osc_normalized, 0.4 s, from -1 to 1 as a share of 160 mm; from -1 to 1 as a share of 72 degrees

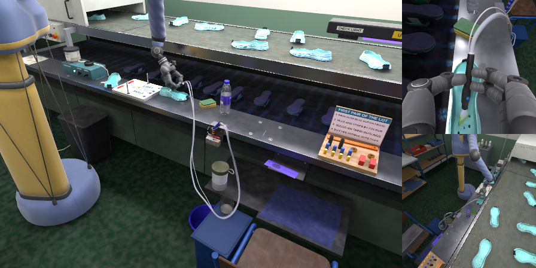R 237 -896 838, -30 -54 -79, -86 51 -3, 6, tips 0 -16 158, 15 13 160, -15 12 159. Base. Camera -1419 -1101 1562, 83 3 -55, 4 -100 1

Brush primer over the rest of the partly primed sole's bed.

[0.062, 0.114, 0.008, 0.000, 0.000, 0.000, 1.00, 0.000, 0.000, 0.000, 0.000, 0.000, 0.000, 0.000, 0.000, 0.000, 0.000, 0.000, 0.000]
